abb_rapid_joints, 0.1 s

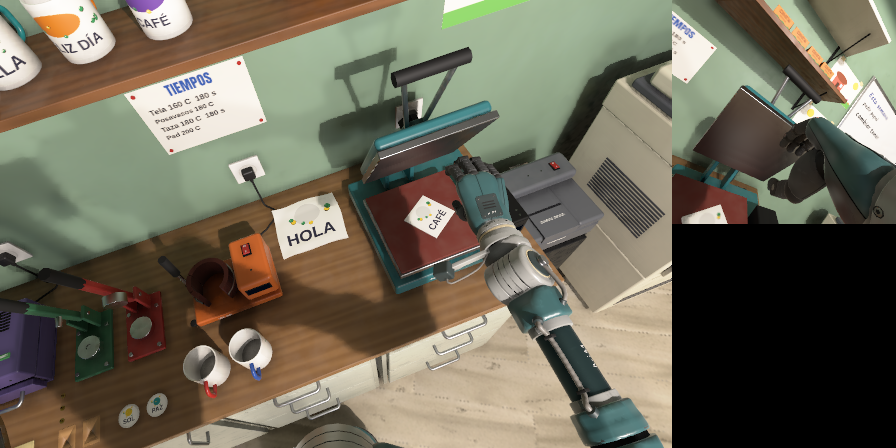R joints -63 54 58 118 21 -8 50, 429 -518 353, 71 -13 -69, 68 -12 72, 49, tips 15 15 124, 21 78 125, 4 79 125, -13 79 121, -28 82 109. Torso joints 843. Camera 79 -231 951, 52 -7 -85, -33 -94 -12
MoveAbsJ [-63.1,54.1,57.6,117.6,21.1,-8.4,50.4], vmax, fine, tool0;
g_MoveTo 48.9;
Set_thumb [14.8,14.7,124.4];
Set_index [20.7,78.5,125.0];
Set_middle [4.1,78.6,125.4];
Set_ring [-12.7,79.4,121.3];
Set_little [-27.5,81.5,109.3];
Set_torso [842.6];

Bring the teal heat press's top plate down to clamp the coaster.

MoveAbsJ [-66.4,57.0,63.7,117.7,37.7,-11.2,37.7], vmax, fine, tool0;
g_MoveTo 48.8;
Set_thumb [14.9,14.7,124.4];
Set_middle [4.1,78.5,125.3];
Set_ring [-12.8,79.6,121.3];
Set_little [-27.1,81.1,109.2];
